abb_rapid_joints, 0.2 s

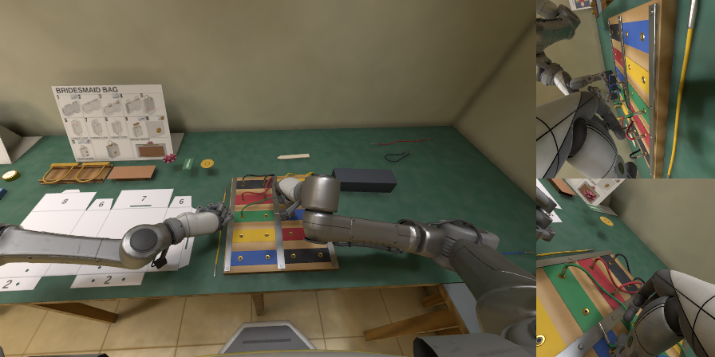R joints 34 40 -63 133 15 -85 61, 499 -69 71, 3 1 -100, 92 39 4, 8, tips 17 34 122, 18 69 124, 6 47 80, -11 43 71. L joints 48 69 -100 127 -53 -35 44, 491 145 82, 87 -6 -49, 7 100 0, 20, tips 16 -26 122, 17 -76 123, 7 -47 80, -11 -44 71. Torso joints 732. Base. Head -2 49. Camera 133 -2 628, 66 -3 -75, -4 -100 0
T_ROB_R: MoveAbsJ [34.4,40.0,-63.0,133.4,14.9,-84.6,61.4], vmax, fine, tool0;
T_ROB_R: g_MoveTo 8.0;
T_ROB_R: Set_thumb [16.9,33.9,121.9];
T_ROB_R: Set_index [18.4,69.3,124.0];
T_ROB_R: Set_middle [6.3,46.8,80.3];
T_ROB_R: Set_ring [-10.8,43.4,71.4];
T_ROB_L: MoveAbsJ [48.4,69.4,-100.3,126.7,-52.7,-35.4,43.7], vmax, fine, tool0;
T_ROB_L: g_MoveTo 19.9;
T_ROB_L: Set_thumb [15.6,-25.8,122.3];
T_ROB_L: Set_index [17.1,-76.3,123.2];
T_ROB_L: Set_middle [6.7,-47.5,79.6];
T_ROB_L: Set_ring [-10.8,-43.7,71.4];
Set_torso [732.2];
Set_base [0.0,0.0,0.0];
Set_head [-2.3,48.6];

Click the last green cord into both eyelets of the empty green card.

T_ROB_R: MoveAbsJ [34.0,39.3,-63.4,132.7,13.7,-85.0,62.0], vmax, fine, tool0;
T_ROB_R: g_MoveTo 7.7;
T_ROB_R: Set_thumb [16.8,34.1,121.9];
T_ROB_R: Set_index [18.2,68.9,124.0];
T_ROB_R: Set_middle [6.2,46.9,80.5];
T_ROB_R: Set_ring [-10.9,43.6,70.7];
T_ROB_L: g_MoveTo 20.1;
T_ROB_L: Set_thumb [15.4,-25.7,122.3];
T_ROB_L: Set_index [17.5,-75.9,123.2];
T_ROB_L: Set_middle [6.7,-47.5,78.9];
T_ROB_L: Set_ring [-10.8,-43.7,71.5];
